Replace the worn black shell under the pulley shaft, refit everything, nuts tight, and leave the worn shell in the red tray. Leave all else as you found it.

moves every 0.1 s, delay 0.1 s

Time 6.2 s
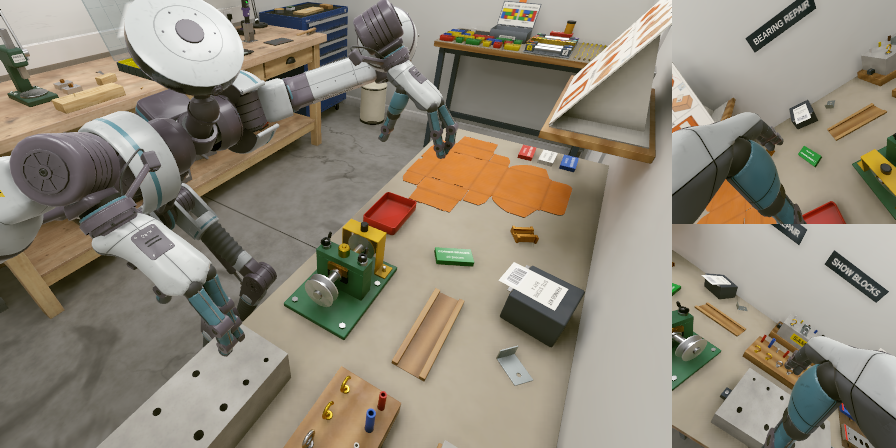C538 R449611336500600500586500449119t521486652i530630654m506630655e319595331 L544594445500600499414501551119t522514652i530370654m506370654e540584565

hold
R500498500 L500498500
R500493500e498492501 L499493500e504506494
R499487500e497484502 L499487500e505507490
R500482500e496476503 L500482500e505502490
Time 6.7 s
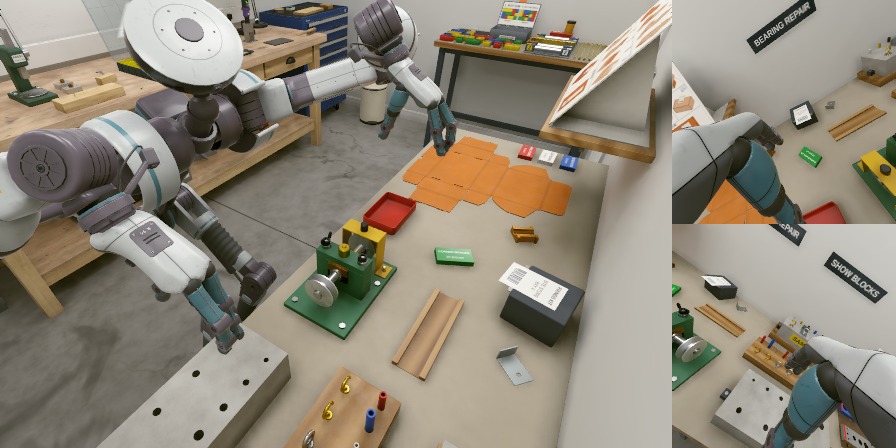C538 R449609336500600500586500449119t521486652i530630654m506630655e319594332 L544592445500600499414501551119t522514652i530370654m506370654e541584564

R500478501e496470504 L500478501e504496490
R499473501e495464506 L499473500500500499500e503493489
R499477500500500499500e495469505 L499477500e502492491
R500478500e496472504 L500478500e501490493
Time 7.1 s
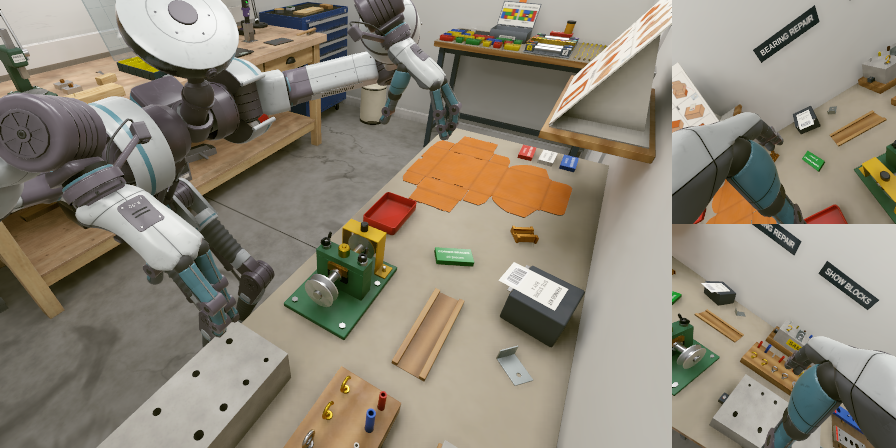C538 R449599336500600500586500449119t521486652i530630654m506630655e318581333 L544582446501600499414502551119t522514652i530370654m506370654e542583559

R500477500e497470504 L500477499e500487494
R500477500e497469504 L500477500e500485494
R500477500e497470504 L500478500e499485495
R500478500e497470504 L500478500e499485495
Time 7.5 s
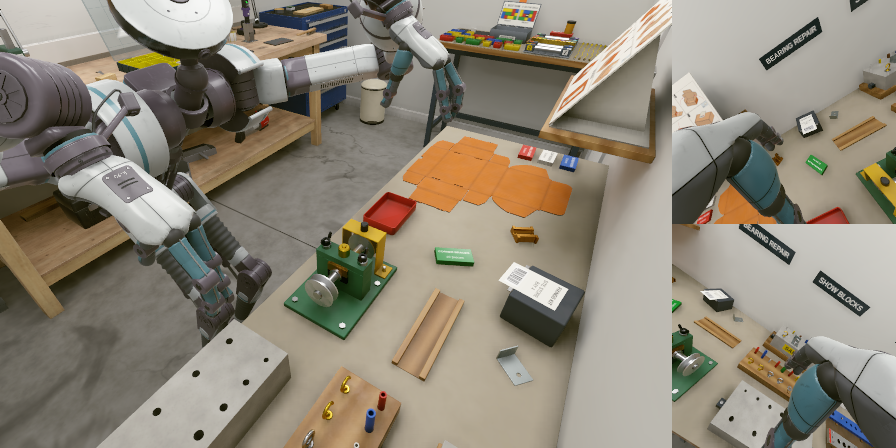C538 R449589336500600500586500449119t521486652i530630654m506630655e316568335 L544572446501600499414501551119t522514652i530370654m506370654e542578556

R500478500e497470504 L500478500e499485496
R500476500e497469504 L500476500e499484495
R500476500e497468504 L500477500e499484496
R500477500e497468505 L500476500e498484496
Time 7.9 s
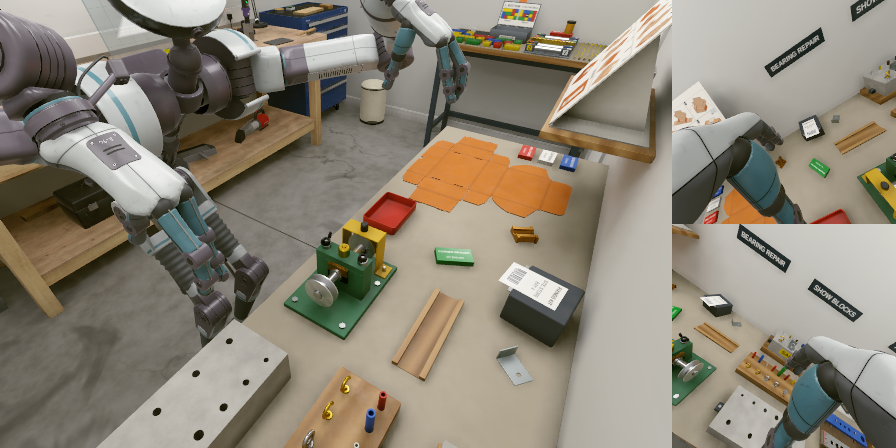C538 R449579336500600500586500449119t521486652i530630654m506630655e315554337 L544562446501600499414501551119t522514652i530370654m506370654e542572554

R500477500e497469505 L500477500e498484496
R500478500e497469505 L500478500e498485496
R500480500e497470505 L500480500e498486497
R500482500e497471504 L500482500e497488497
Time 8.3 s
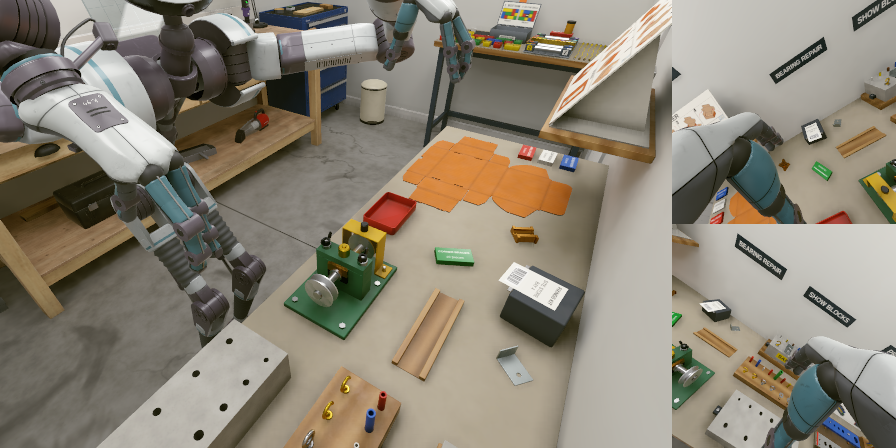C538 R449570336501600500586500449119t521486652i530630654m506630655e313540339 L544553446501600499414501551119t522514652i530370654m506370654e541565553

R500483500e497470504 L500484500e497489497
R501486500e497469504 L501486499e496490498
R501493499e499477503 L501494499e498497496
R501499499500500501500 L501500499500500501500e499504494
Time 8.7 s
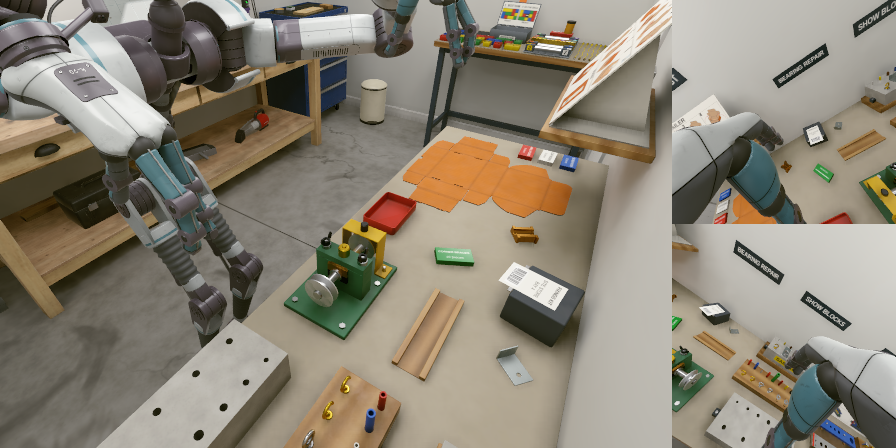C538 R449563336500600500586500449119t521486652i530630654m506630655e312527341 L544546446501600499414501551119t522514652i530370654m506370654e540560551

L501504499e501508495
hold
hold
hold
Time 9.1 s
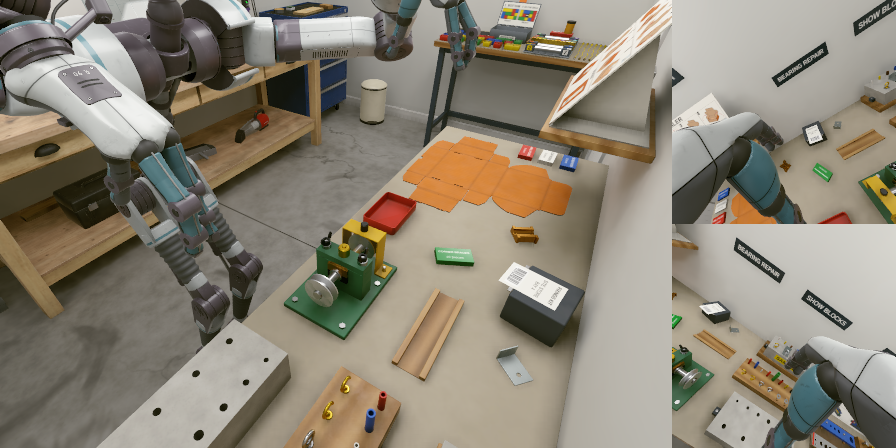C538 R450564336499600501586501449119t521486652i530630654m506630655e313524342 L544547445500600499414500551119t522514652i530370654m506370654e540562550

hold
B500502500
B499505501
B498509502
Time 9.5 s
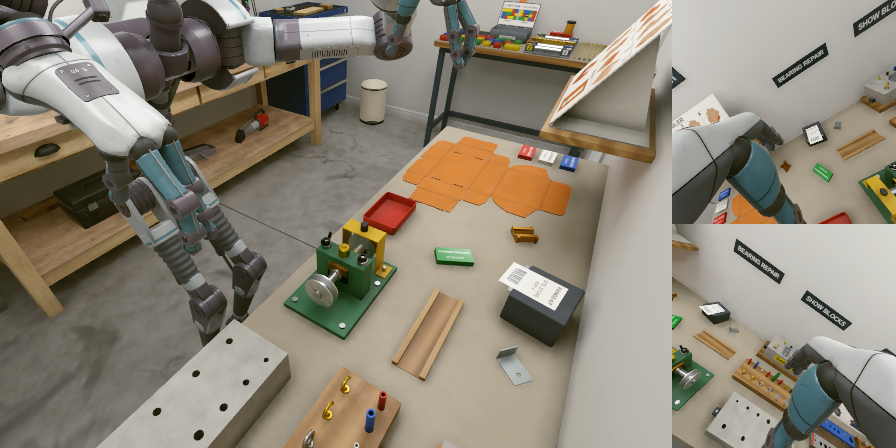C538 R449564336499600501586501449119t521486652i530630654m506630655e313524342 L544547446500600499414501551119t522514652i530370654m506370654e540561550

R501499502 B497514503
B497518504
B496522505
B496525505
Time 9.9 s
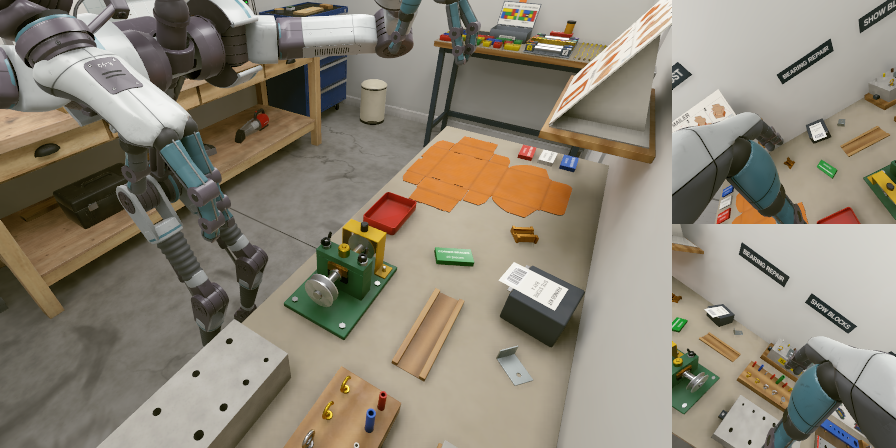C538 R453564343499600501586501450119t521486652i530630654m506630655e316524347 L547547453500600499414501550119t522514652i530370654m506370654e541561556

B495528506
B495530506
B494533507
B494535508
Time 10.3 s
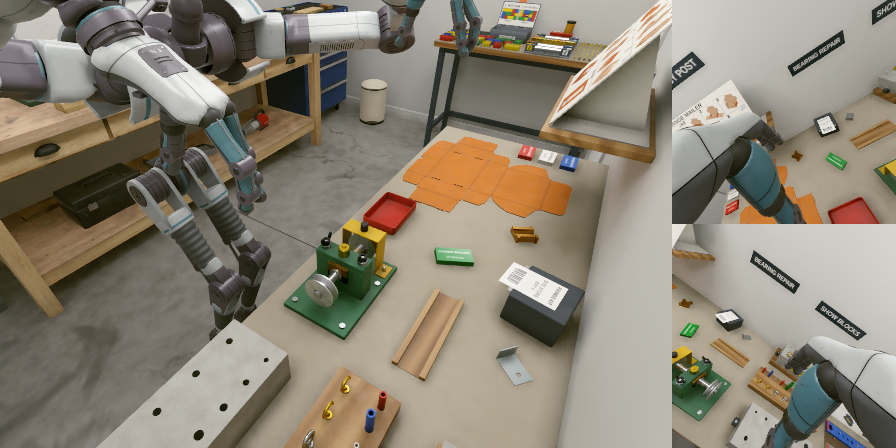C538 R460564355499600501587501451119t521486652i530630654m506630655e322524356 L552547467500600499413501549119t522514652i530370654m506370654e545561570

B493537508
B493538508
B493539508
B493539509
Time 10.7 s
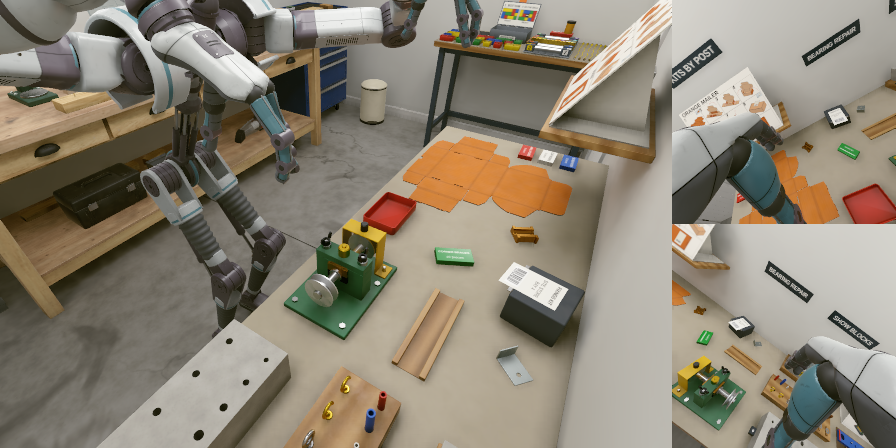C538 R469564373499600500588501453119t521486652i530630654m506630655e331524370 L558547487500600499412501547119t522514652i530370654m506370654e548561589

B493539508
B493538508
B493537508
B493536508
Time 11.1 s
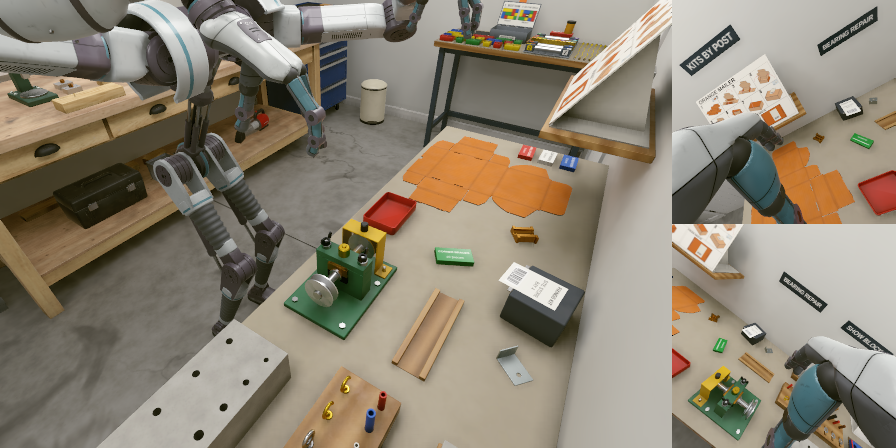C538 R478564391499600500589501455119t521486652i530630654m506630655e340524385 L564547507500600499410501544119t522514652i530370654m506370654e552561608

B494534507
B494532507
B495529506
B495526506
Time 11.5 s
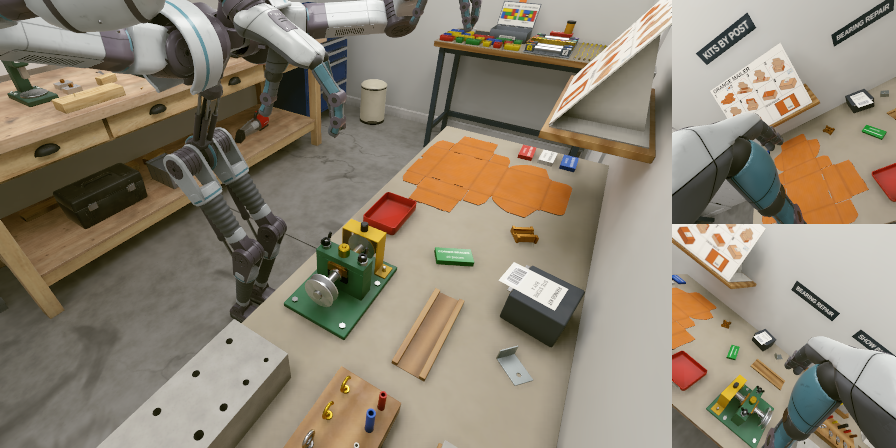C538 R485563407499600500590501457119t521486652i530630654m506630655e348524398 L569547525500600499409501543119t522514652i530370654m506370654e554561626

B496523505
B497519504
B498515503
B498511502
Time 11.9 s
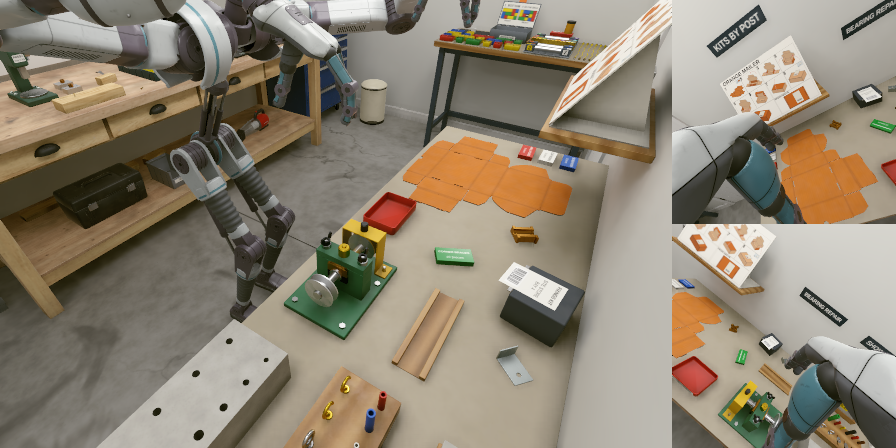C538 R490563417499600500591501459119t521486652i530630654m506630655e353524407 L572547536500600499409501541119t522514652i530370654m506370654e556561638

B498508502
hold
hold
hold
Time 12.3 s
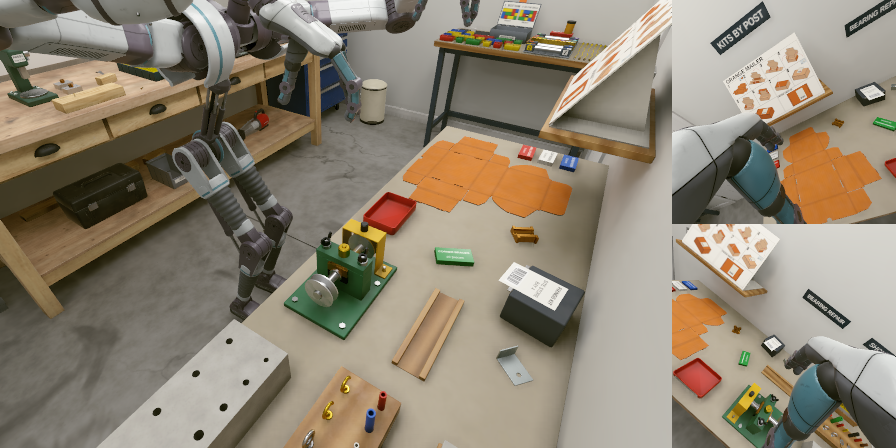C538 R491563420499600500591501459119t521486652i530630654m506630655e355524410 L573547540500600499409501541119t522514652i530370654m506370654e556561643

hold
hold
hold
hold
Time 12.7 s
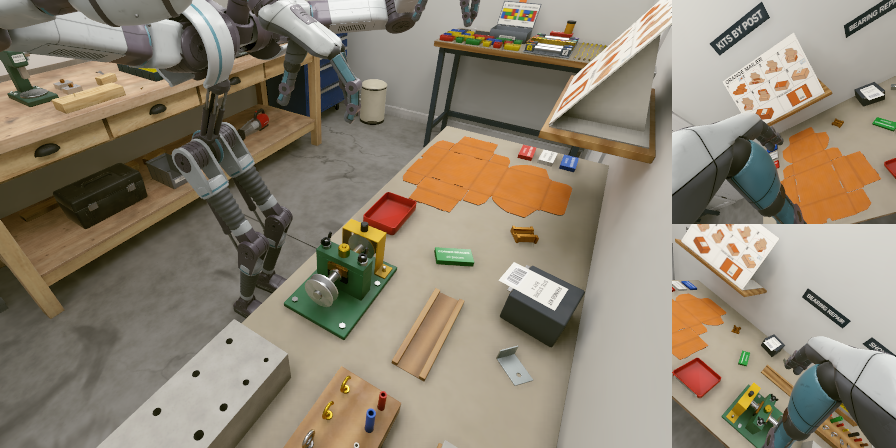C538 R491564419499600500591501459119t521486652i530630654m506630655e354524410 L572547539500600499409501541119t522514652i530370654m506370654e556561642

hold
hold
hold
hold
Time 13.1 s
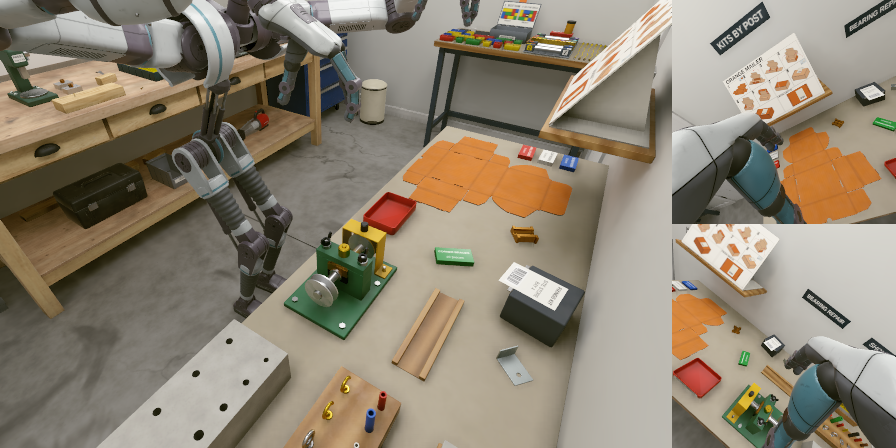C538 R491563419499600500591501459119t521486652i530630654m506630655e354524410 L572547539500600499409501541119t522514652i530370654m506370654e556561643

R500500499
R499501498
R498502497500501500500
R497503495501502500500e497503500
R497503494501502499500e496503501
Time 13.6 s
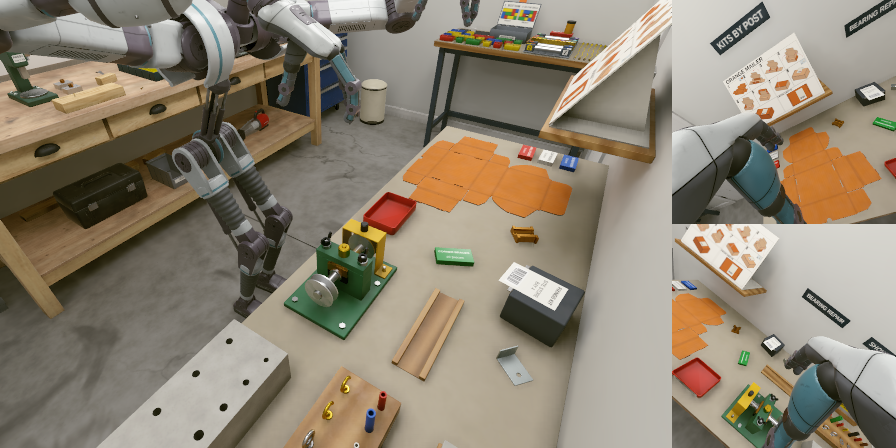C538 R491564419499600501591501459119t521486652i530630654m506630655e354525410 L572547539500600499409501541119t522514652i530370654m506370654e556561643

R497504492500502499500e495506500
R496506491500503499500e495509499
R495507491501503500500e495510499
R495508490501503500500e495510499
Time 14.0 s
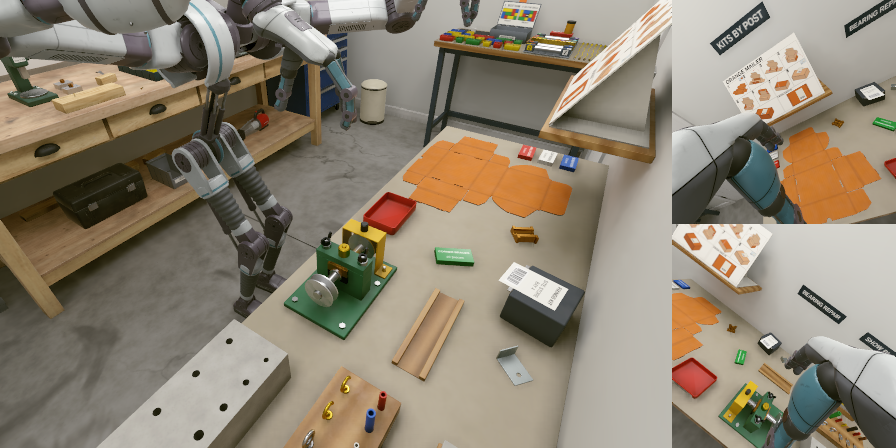C538 R489566416501600501589500455119t521486652i530630654m506630655e352528409 L572547539500600499409501541119t522514652i530370654m506370654e556561643

R495509489501503499500e495512499
R495509489501504499500e493512499
R495511489502504499500e496515498
R496512489502504499500e496515498
